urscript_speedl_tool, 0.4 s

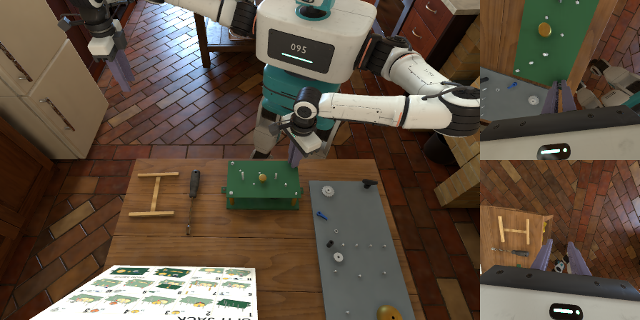R -373 533 664, 0 100 0, 2 0 100, 40. L 152 711 470, 0 100 0, -45 0 89, 9. Base. Camera 812, -3 83 56, 100 3 0

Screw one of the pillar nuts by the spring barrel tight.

speedl(in_tool([0.000, 0.000, 0.000, 0.00, 0.00, 0.00]), a=5) # right
rq_move(175) # right
speedl(in_tool([0.000, 0.000, 0.000, 0.01, 0.01, 2.01]), a=5) # left
rq_move(255) # left
set_base([0.000, 0.000, 0.000])
